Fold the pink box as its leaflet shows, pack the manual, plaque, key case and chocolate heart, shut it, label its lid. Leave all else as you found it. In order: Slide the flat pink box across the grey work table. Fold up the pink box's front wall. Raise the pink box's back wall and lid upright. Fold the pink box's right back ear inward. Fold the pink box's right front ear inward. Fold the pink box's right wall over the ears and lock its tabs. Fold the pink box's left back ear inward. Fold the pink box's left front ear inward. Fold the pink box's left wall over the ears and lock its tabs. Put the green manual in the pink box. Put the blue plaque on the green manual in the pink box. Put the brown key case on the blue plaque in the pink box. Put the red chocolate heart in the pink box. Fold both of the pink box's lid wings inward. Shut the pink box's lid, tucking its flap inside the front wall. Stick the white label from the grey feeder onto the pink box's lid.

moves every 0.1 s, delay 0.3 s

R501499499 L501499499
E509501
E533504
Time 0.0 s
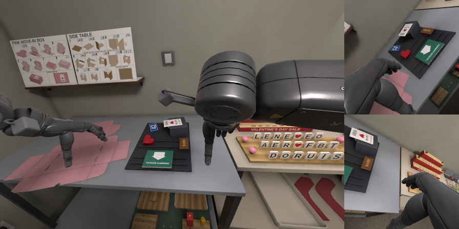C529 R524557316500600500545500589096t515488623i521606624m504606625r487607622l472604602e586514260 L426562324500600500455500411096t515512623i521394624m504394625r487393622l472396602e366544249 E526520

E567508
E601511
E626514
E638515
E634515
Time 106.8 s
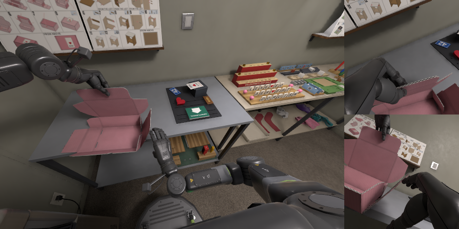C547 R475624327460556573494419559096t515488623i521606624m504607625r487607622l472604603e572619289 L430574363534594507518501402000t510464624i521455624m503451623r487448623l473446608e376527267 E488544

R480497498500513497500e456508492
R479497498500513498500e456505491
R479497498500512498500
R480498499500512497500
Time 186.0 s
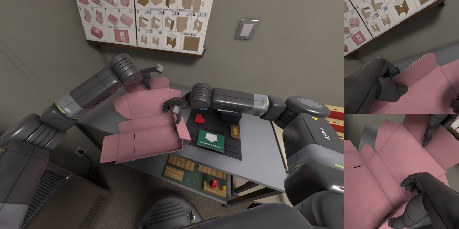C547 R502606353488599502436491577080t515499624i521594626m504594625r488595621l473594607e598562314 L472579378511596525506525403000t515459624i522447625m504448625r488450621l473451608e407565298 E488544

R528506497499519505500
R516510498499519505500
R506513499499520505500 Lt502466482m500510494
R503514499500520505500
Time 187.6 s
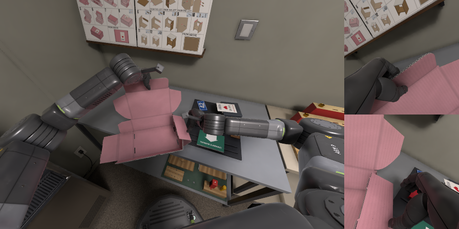C547 R524616352471594518516486598080t515499624i521594626m504594625r488595621l472594607e611572301 L472579379511596525506525403000t515459624i521447625m503449624r488450621l473451608e408565298 E488544

R480482499501482496500 L494498511
R478492500501480495500 L494498511e502494502
R478498500501479495500 L494499510m502511494
R478499499501479495500 L494498510
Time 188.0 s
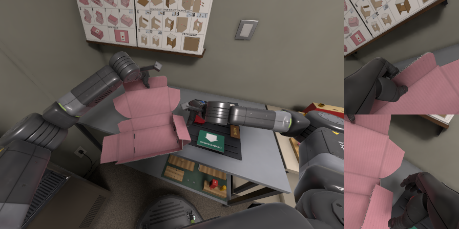C547 R519604352472595515500485599080t515499624i521594626m504594625r488595621l473594607e610567304 L470579384511596525505524403000t515459624i520447625m503449625r488450621l473451608e409565299 E488544

R478499499501479495500 L494499510
R478499499501480495500e490494511 L494498510
R477499500502480495500e488493512 L496499506m503511493r500501500
R477499499502480495500
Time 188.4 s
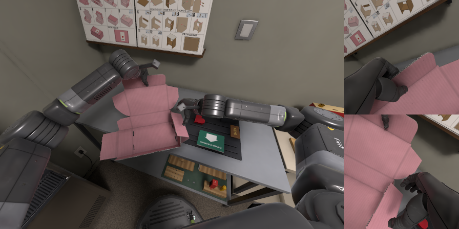C547 R511604352476597508471485595080t515499624i521594626m504594625r488595621l472594607e607566307 L468579388511596525506524403000t515459624i520447625m502449625r488450621l473451608e410563299 E488544

R476498498501479496500
R477499497501479496500 Lm500510494
R476499496501479495500
R474498495501479495500
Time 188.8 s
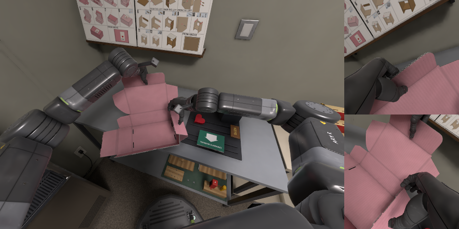C547 R502604352481598504445486583080t515499624i521594626m504594625r488595621l473594607e602563312 L467579390511596525505525403000t515459624i520447625m505449625r487450622l473451608e410563300 E488544

R473498495501480495500
R474499495502480495500 Lm503511493r500502499
R474499494502479495500
R474499494501479496500
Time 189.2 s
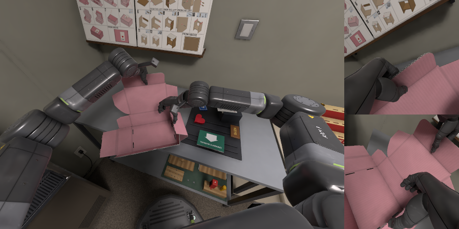C547 R493603351487599500424490564080t515499624i521594626m504594625r488595621l473594607e594562317 L467579390511596525506525403000t514459624i520447625m502449624r487450622l473451608e410563300 E488544

R475503494501480496500 Lm500510495r500501500
R477511495501480495500
R483527496501483496500e478508507
R489541497501487497500 Lt502466482r501503499
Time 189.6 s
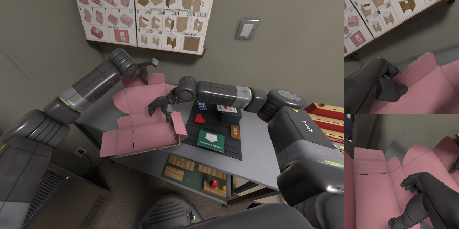C547 R483604349494600499408495540080t515499624i521594626m504594625r488595621l473594607e584561322 L467579390511596525506525403000t515459624i520447625m506449624r487450622l473451608e410563300 E488544

R495548497501491498500
R497546498501493498500
R499530498501496499500
hold
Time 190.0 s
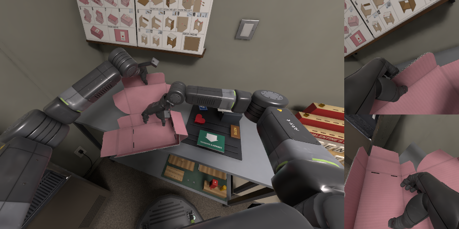C547 R478618348499600499402499521080t515499624i521594626m504594625r488595621l473594607e577566324 L467579390511596525506525403000t515459624i520447625m505448625r487450622l473451608e410563299 E488544

hold
R500498499
hold
R500504498
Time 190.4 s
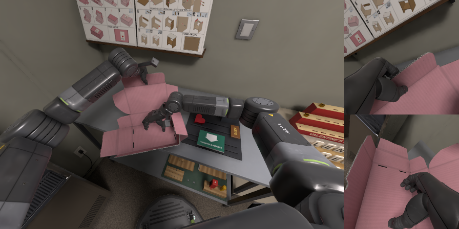C547 R478626348500600500402500517080t515499624i521594626m504594625r488595621l473594607e576570324 L467579390511596525506525403000t515459624i520447625m505448625r487450622l473451608e410563300 E488544

R502512495
R503520491
R504523490
R503520492 L500500499
R502514495 L500504499
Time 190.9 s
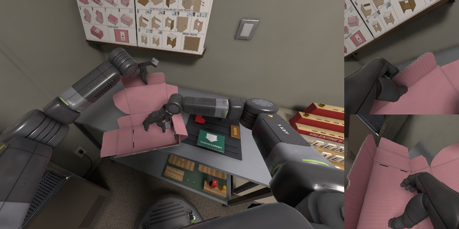C547 R478630347500600500402500518080t515499624i521594626m504594625r488595621l473594607e576572323 L467579390511596525506525403000t515459624i520447625m505448625r487450622l473451608e410563299 E488544

R501508498 L500507499
R500506499 L500509499
R500507499m500501501 L500506499
R500508499e498501500
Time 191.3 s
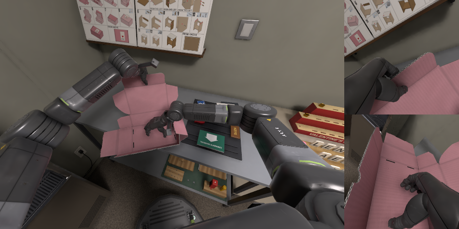C547 R479637345500600500402500518080t515499624i521594626m504594625r488595621l473594607e577576321 L467580390511596525506525403000t515459624i520447625m505448625r487450622l473451608e410564299 E488544

R500507499m501501501
R501506499 L499497499
hold
hold
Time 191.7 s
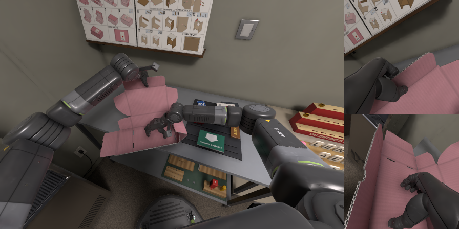C547 R479638345499600500402499517080t515499624i521594626m504594625r488595621l473594607e577576321 L467583390511596525506524403000t515460624i520447625m505449625r487451622l473451608e410565299 E488544

hold
R501504500t501501500 L501495496
R501504503m499502501 L502494493
R501503507 L503491490500501500500
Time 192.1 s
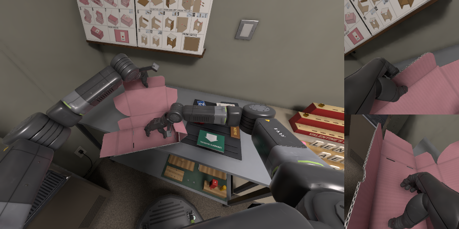C547 R479639346499600501402499518080t515499624i521594626m505594625r488595621l473594607e577576322 L467583390511596525506524403000t515460624i520447625m505449625r487451622l473451608e410565299 E488544

R501503510499501499500 L504490488
R501503512 L506490487500501500500
R500504512m499501501 L506491487
R500504512500501499500 L506491487500501500500
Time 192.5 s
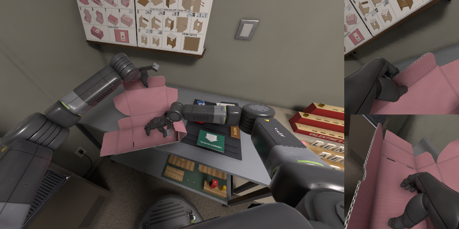C547 R479638348499600500402499518080t515500624i521594626m504595625r488595621l472594607e576576322 L468581387511596525505525403000t515460624i520447625m505449625r487451622l473451608e409565299 E488544

R501504512 L505492486
R501504512 L505494486500501500500
R501504512500501498500t499500500 L505495486
R501504510 L504496488
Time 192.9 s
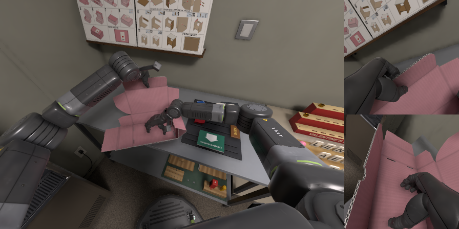C547 R478638352498600500402498518080t516500624i521594626m504595625r488595621l472594607e574576322 L470579383511596525504525403000t515460624i520447625m505449625r487451622l473451608e408564299 E488544

R501504507t499499501 L503497491
R501505504499501498500t500499500m498500501 L502499495
L501501497e498499499
Le498498499
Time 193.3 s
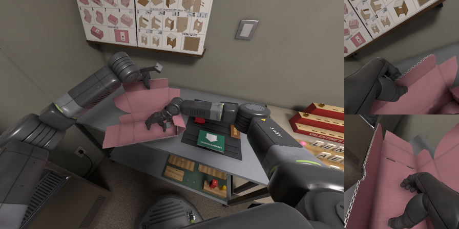C547 R478638357498600501402498519080t515500624i521594626m505595625r488595621l472594607e572576323 L472578378511596525503525403000t515460624i520447624m505449625r487451622l473451608e407565298 E488544

R502504500m498501501
L500498499499501500500
Rt499501500
hold
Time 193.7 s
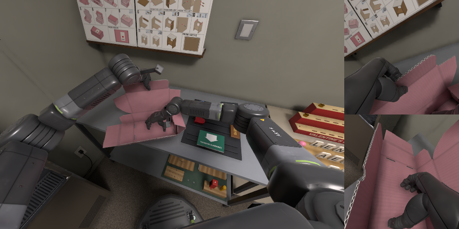C547 R478639358499600500402499519080t515499624i521594626m504594625r488595621l472594607e572576323 L473579378511596525503525403000t515460624i520447624m505449625r487451622l473451608e407565298 E488544

hold
L500501499
L501503499
hold
hold
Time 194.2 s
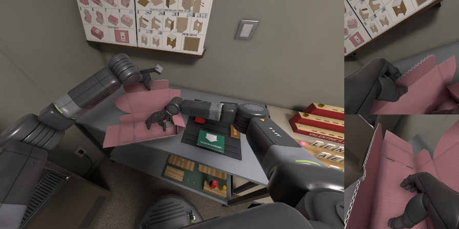C547 R478639358499600500402499519080t515499624i521594626m504595625r488595621l472594607e572576323 L473579378511596525503525403000t515460624i520447624m505449625r487451622l473451608e407565298 E488544

R499489499t499498500i500503500m499503500r500503500l500503498
R498472498t499492500i500509500m499510500r500508500l500507496
R498452496500502500500t500488498m500513499r500509500e505474507
R502443493500504501500t501491499i500507499m501509500r500507500
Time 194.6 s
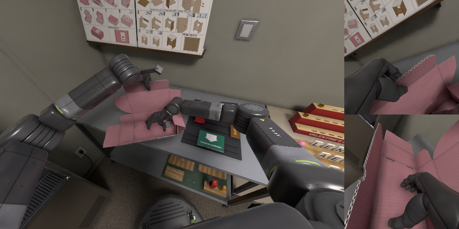C547 R478638358499600500402499520081t515499624i521595626m503595626r488595622l473594607e572576323 L473579378511596525503525403000t515460624i520447624m505449625r487451622l473451608e407565298 E488544

R507441491499506501500i500503499r500505500l499506497 L501502497
R511443492499507502500m501500500l499506497
R522457494499512503500r500502500l499506497
R533474496499516504500
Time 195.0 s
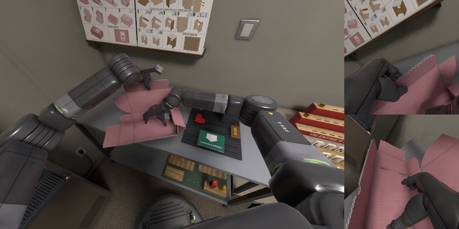C547 R479618355498600500403498524096t515488623i521604625m504607626r488605622l473599605e576566325 L473579377511596525503525403000t515460624i520447624m505449625r487451622l473451608e407565298 E488544

R541489497498519505500e543494482
R542496498498520506500e542497479
R543499498498520505500 Lt503465481i499521489m500510494r500501500
R542499498498520505500
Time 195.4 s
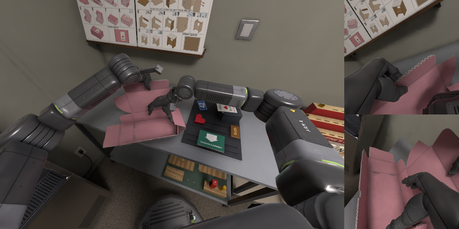C547 R488606354494600500408495540096t515488623i521605624m504607625r488607622l472604602e585561322 L473579377511596525503525403000t515460624i520447624m505449625r487451622l473451608e407565298 E488544

R543499498498520505500
R542500498498520505500 Li498520490
R542500498499521505500
R539501498499521505500
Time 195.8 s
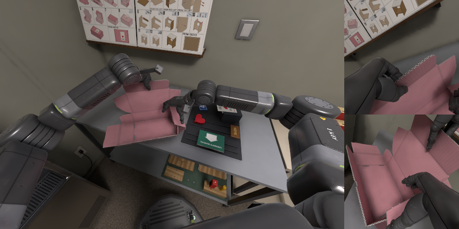C547 R506606353485599500426489566096t515488623i521605624m504607625r488607622l472604602e605561310 L473579377511596525503525403000t515460624i521447624m506449624r487451622l473451608e407565298 E488544

R530504498499520505500 Li497519491r500500499
R519508499498520506500
R509512499498520506500
R504514499498520505500
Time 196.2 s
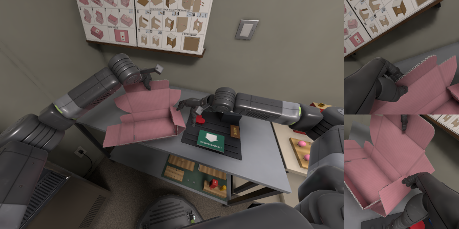C547 R520606353479598504445485582096t515488623i521605624m504607625r488607622l472604602e614561301 L473579378511596525503525403000t516460624i522447625m506449624r487451622l473451608e406565298 E488544

R501514498499520505500
R500514499499520505500e495511503
R501515498499521505500
R501515499498521505500
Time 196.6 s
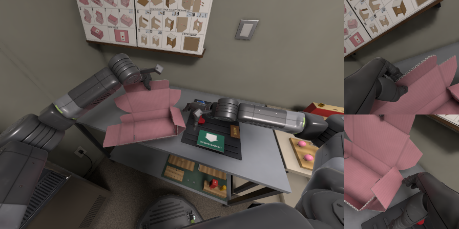C547 R524611353473596508471484594096t515488623i521605624m504607625r488607622l472604602e617564296 L473579378511596525503525403000t516460624i522447625m506448625r487450622l473451608e406565298 E488544

R501515498498521505500
R501513498499519505500
R500509498500512503500
R499503499500505501500
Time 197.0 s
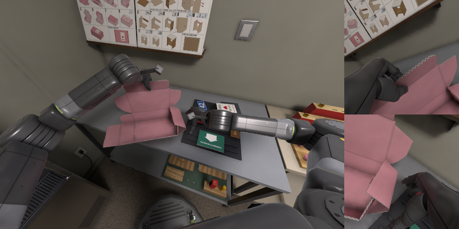C547 R524618353469594515503485599096t515488623i521605624m504607625r488607622l472604602e614571298 L473579378511596525503525403000t516460624i522447625m506448625r487450622l473451608e407565298 E488544

R499499499500501500500
hold
hold
R497513496500501500500
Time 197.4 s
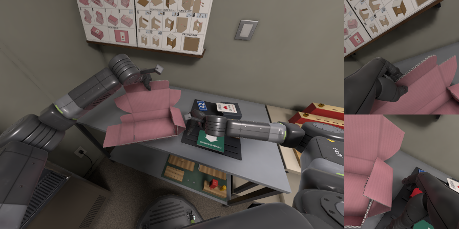C547 R524620353468593518515486598096t515488623i521605624m504607625r488607622l472604602e612574299 L473579378511596525503525403000t516460624i522447625m506448625r487450622l473451608e407565298 E488544

R493525494500501499500
R487526493500502498500e485517508
R483515496500502497500
R480504499499501495500
R478497502499501494500
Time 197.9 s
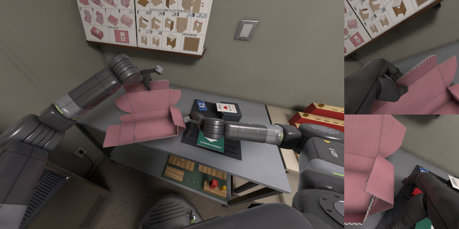C547 R523625352468593518515486598096t515488623i521605624m504607625r488607622l472604602e611577299 L473579378511596525503525403000t516460624i522447625m506448625r487450622l473451608e406565298 E488544

R478493504499501494500 Lt503465482i497519490m499511494r501502499
R478493504499500495500
R479494507499500495500
R481495509500500495500 Lt502465481m497513492r500501500
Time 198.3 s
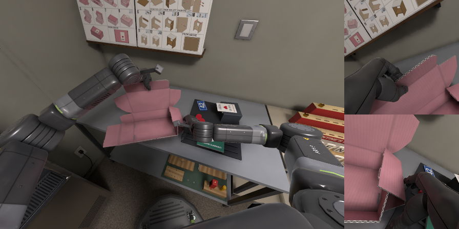C547 R516629352474595518517486598096t515488623i521606624m504607625r488607622l472604602e603581305 L473579378511596525503525403000t516460624i522447625m506448625r487450622l473451608e407565298 E488544

R482495513500497495500 Li497517491m497514492
R484495513500494495500i501501500e484493513
R489496509500495497500 Li497517491m499510494r501504498
Rt504502501 Lt506465481i499520489m501508496r501505498
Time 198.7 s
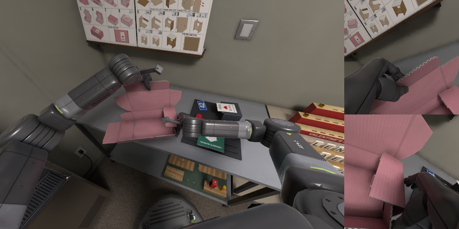C547 R508627355482597517516486598096t514487623i521605624m504607625r488607622l472604602e591583312 L473579378511596525503525403000t516460624i523448624m507448625r487449622l473451608e407565298 E488544

R498499500500499500500
Rt505503501 Li497517492m502507497
hold
Rt504503501
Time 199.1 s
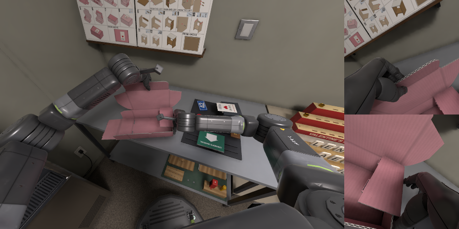C547 R505626358484598515510486599096t513486622i521605624m504607625r488607622l472604602e589581315 L473579378511596525502525403000t514461624i522449624m502448624r487448622l473451608e407565298 E488544

R500499496i501502499 Li496515492m501509496l499500500
R501499489t503503501
R501499483500502500500 Lt505464481i495513493
R500499482500505500500 Li493507496m501507496l500501500
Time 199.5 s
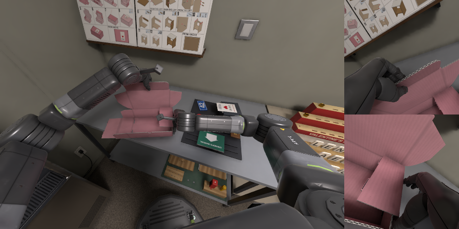C547 R505626358484598515509486599096t515487623i521605624m504607625r488607622l472604602e589581315 L473579378511596525502525403000t515461624i524449624m504448625r487448623l474451609e407565298 E488544

R496500484500510500500t499499500i501504499 Li494510495
R491500488500515500500t498498500 Li498518491m501509495r501507497l502502499
R489500493500516500500
R490499500500512500500t499499500
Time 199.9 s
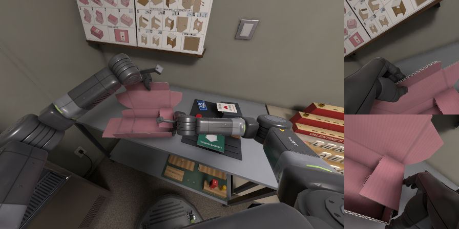C547 R505626353485598516514486598096t517490623i521604625m504607625r488607622l472604602e587583314 L473579377511596525502525403000t514460624i521448624m503447625r487447623l472450609e406565298 E488544

R493499506e486499505 Li497516492m502509496
R495498510
R497498513500498499500t501502501
R497499514500497499500i501499500
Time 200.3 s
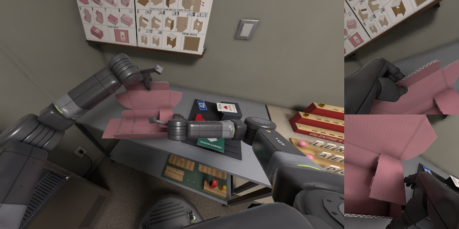C547 R502626351488598518531486594096t515487623i521608623m504607625r488607622l472604602e579587316 L473579377511596525502525403000t514460624i523449624m503448625r487448623l473450609e407565298 E488544

R497499512 Lt506465481m500510495
Rt502502501i501499501
hold
Rt503502501i501499501 Lm502508496
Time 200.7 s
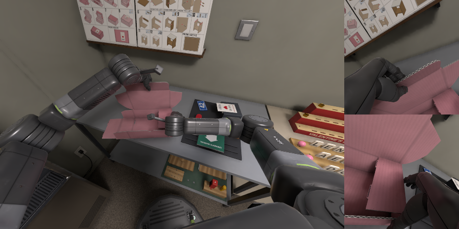C547 R501626357488598518529486595096t514487623i521607624m504607625r488607622l472604602e578585318 L473579378511596525502525403000t515460624i523449624m504448625r487448623l473450609e407565298 E488544

hold
R500498499501499500500
R500495499506495497500i501497501
R500493500510491493500 Lm501509495
